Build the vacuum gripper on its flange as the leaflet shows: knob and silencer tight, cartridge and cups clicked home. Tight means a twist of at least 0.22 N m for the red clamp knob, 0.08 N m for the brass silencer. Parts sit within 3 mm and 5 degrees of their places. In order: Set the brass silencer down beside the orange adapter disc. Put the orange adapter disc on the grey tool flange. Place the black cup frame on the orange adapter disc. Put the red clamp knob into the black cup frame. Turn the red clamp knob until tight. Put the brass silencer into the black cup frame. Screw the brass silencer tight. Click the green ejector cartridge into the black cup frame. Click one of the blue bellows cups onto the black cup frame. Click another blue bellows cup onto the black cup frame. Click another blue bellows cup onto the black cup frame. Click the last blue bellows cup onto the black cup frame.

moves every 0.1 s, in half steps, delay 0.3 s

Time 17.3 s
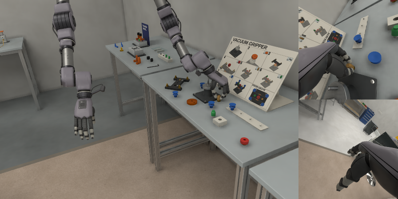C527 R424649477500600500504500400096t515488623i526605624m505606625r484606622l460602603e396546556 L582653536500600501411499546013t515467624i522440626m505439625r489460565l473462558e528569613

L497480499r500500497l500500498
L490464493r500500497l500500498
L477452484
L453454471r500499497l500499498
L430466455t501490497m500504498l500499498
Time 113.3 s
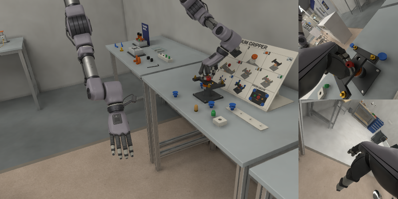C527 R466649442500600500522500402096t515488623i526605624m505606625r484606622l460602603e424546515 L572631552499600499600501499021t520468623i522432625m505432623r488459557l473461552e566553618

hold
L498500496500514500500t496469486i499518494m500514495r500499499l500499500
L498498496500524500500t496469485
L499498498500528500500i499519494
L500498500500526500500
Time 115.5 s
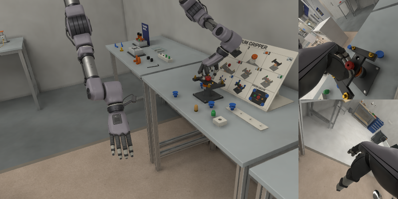C527 R466649442500600500522500402096t515488623i526605624m505606625r484606622l460602603e424546515 L572631552499600498599501489033t515474623i523427625m505426624r488457556l472460551e565555615

L498502501m500502500r500500504l500501503
Lr500499503
Lm500501500
Lr500500501l500500501
hold
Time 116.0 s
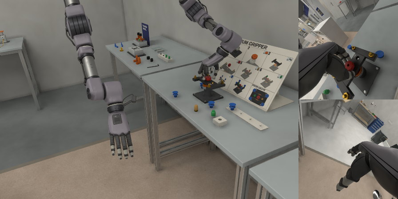C527 R466649442500600500522500402096t515488623i526605624m505606625r484606622l460602603e424546515 L572631552499600498599501489036t515478624i523428625m505427625r489460565l473462558e564556615

L500494500t500503500i500498500m500497500
L500488500
L498480496497494495500i500498500
L493474490492482488500
L483476483483468483500
L476488478472454478500
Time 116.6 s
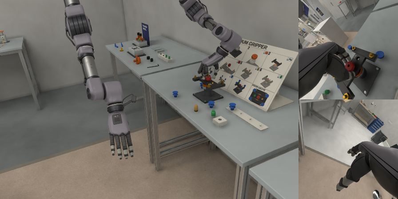C527 R466649442500600500522500402096t515488623i526605624m505606625r484606622l460602603e424546515 L572629552500600498599500489040t515481624i523426625m505425625r489460566l473463560e566554616

L470498468464442479500
L465500463459434488500
L466500456458430500500
L468500455463428511500
L470500454469430519500
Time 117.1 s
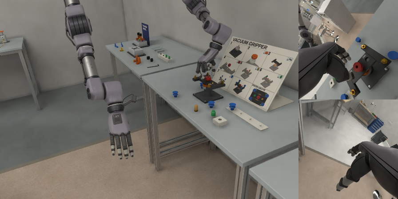C527 R466649442500600500522500402096t515488623i526605624m505606625r484606622l460602603e424546515 L567626546519596482595486527041t515481624i523425625m505425625r489460566l473463560e565547634

L470500454473432523500
L470500454474432525500
L470502454477432526500
L470510454478430528500
L470520454478430528500
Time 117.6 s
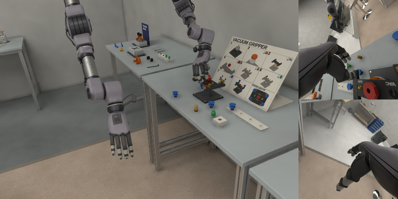C527 R466649442500600500522500402096t515488623i526605624m505606625r484606622l460602603e424546515 L559625534522593470561511578041t515481624i523425625m505425625r489460566l473463560e545557641

L470532454482432528500
L471542456489438529500
L476550458500444529500
L479562464515452528500
L486564469528464527500
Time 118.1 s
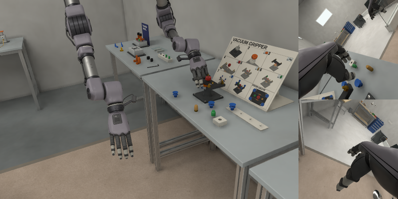C527 R465649442500600500522500402096t515488623i526605624m505606625r484606622l460602603e424546515 L552629524518592466506533594041t515481624i523425625m505425625r489460566l473463560e520567634

L493558477537476522500
L498544486537488518500
L499528494527496511500
L500516500516500506500
L500508500
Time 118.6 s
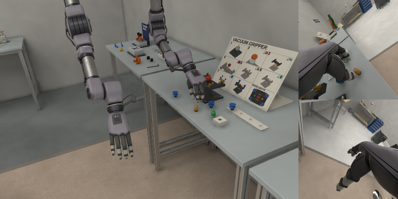C527 R466649442500600500522500402096t515488623i526605624m505606625r484606622l460602603e424546515 L548644516506599486465515592041t515481624i523425625m505425625r489460566l473463560e509573616

hold
hold
hold
hold
hold
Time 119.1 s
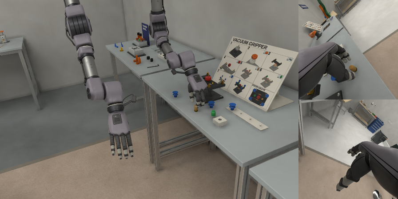C527 R466649442500600500522500402096t515488623i526605624m505606625r484606622l460602603e424546515 L547648516500600500463500593041t515481624i523425625m505425625r489460566l473463560e510574609

hold
L501508502t500497500i500503500m500502500
L501516502501498502500t500493500i499506500m500506500
L503520501t500490500i499509500m500509500
L503520501t500489500i499510500m500511500
L501518502500498500500t500490500i499511500m500511500
L500512500t500497500i500505500m500505500
Lt500497500i500505500m500505500
Lt501497499i500502499m500501499
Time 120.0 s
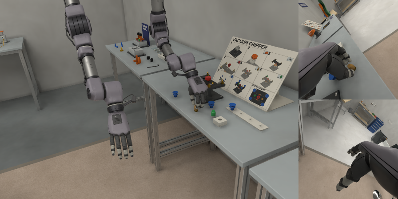C527 R466649442500600500522500402096t515488623i526605624m505606625r484606622l460602603e424546515 L548651516500600500462499593023t515472624i522434625m505434625r489460566l473463560e511574608

Lt501491498i500504499m500502499r500500498l500500498
Lt501487496i500505498m500504498r500500497
Li500506498r500500497l500500497
Lt501487496i499508498m500506498r500500497
Lr500500497l500500498
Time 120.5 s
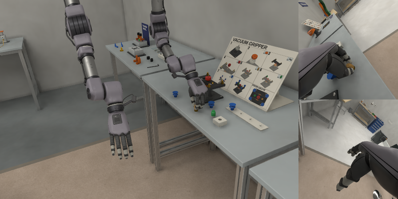C527 R466649442500600500522500402096t515488623i526605624m505606625r484606622l460602603e424546515 L548653516500600500461500592013t515467624i522440626m505440625r489460564l473463558e511574608

Lr500500497l500500498
L498492501t502488496r500500497l500500498
L499482503
L501464502r500499497l500499498
L503446501500498500500
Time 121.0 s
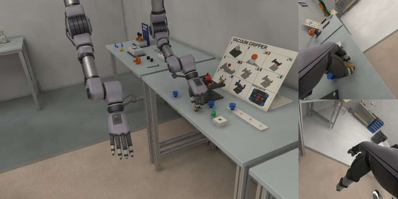C527 R466649442500600500522500402096t515488623i526605624m505606625r484606622l460602603e424546515 L548653516500600500461500592012t514467624i522440626m505440625r489460560l473463555e511574608

L506426504500490500500
L511416510500478500500r500499499l500499498
L520412519500460500500
L528416527500446500500
L535426532502434499500
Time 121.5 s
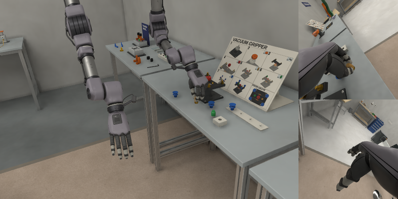C527 R466649442500600500522500402096t515488623i526605624m505606625r484606622l460602603e424546515 L549637517500600500455500589012t515467624i522440626m505440625r488459557l473461552e509574613

L539442537502428499500r500499499l500499499
L540464539502424499500
L540482539502422499500
L541492536502422499500
L541496536502422499500
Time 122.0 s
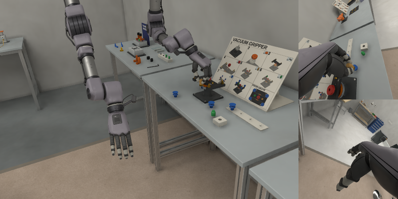C527 R466649442500600500522500402096t515488623i526605624m505606625r484606622l460602603e424546515 L557621526499600500414499551012t515467624i522440626m505440625r488457556l472460551e506573614

L542500538502424499500
L542502538502424499500
L538504535502428499500
L535506532502434499500
L527516525502450499500
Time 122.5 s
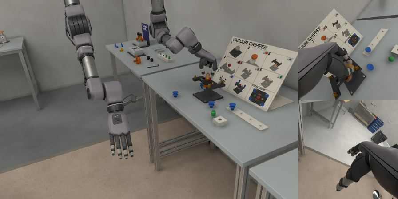C527 R466649442500600500522500402096t515488623i526605624m505606625r484606622l460602603e424546515 L567620534499600500400499492012t515467624i522440626m505440625r488457555l472460550e511574609

L519524517502464499500
L511524510502480499500
L504518505
hold
hold
